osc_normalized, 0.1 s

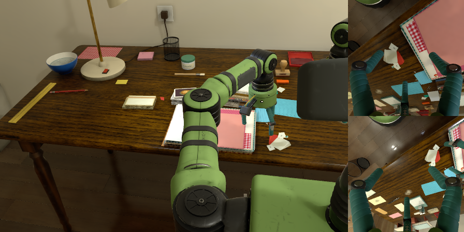R 545 -72 936, 0 0 -100, 0 100 0, 102. L 612 99 819, 1 -8 -100, 6 100 -8, 102. Camera -276 153 1490, 78 21 -58, 21 -97 -7

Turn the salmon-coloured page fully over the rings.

[0.000, 0.000, 0.000, 0.000, 0.000, 0.000, -1.00, -0.001, -0.007, -0.035, -0.002, -0.003, 0.006, -1.00]
